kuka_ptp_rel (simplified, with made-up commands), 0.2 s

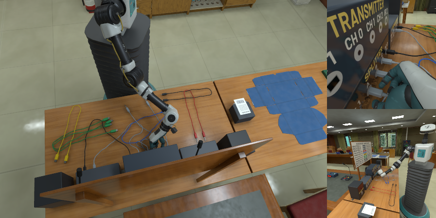R joints 27 24 44 -30 -82 158, 418 -619 56, 31 -54 -79, -87 -50 0, 14, tips 15 27 124, 15 68 125, 6 43 74, -10 41 66, -21 39 60. Torso joints 433. Base. Camera 441 -945 1231, -5 45 -89, 96 27 8

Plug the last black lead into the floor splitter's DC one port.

PTP_REL {A1 -3.32, A2 0.36, A3 8.51, A4 1.32, A5 -5.15, A6 -1.99}
GRIP(14.1)
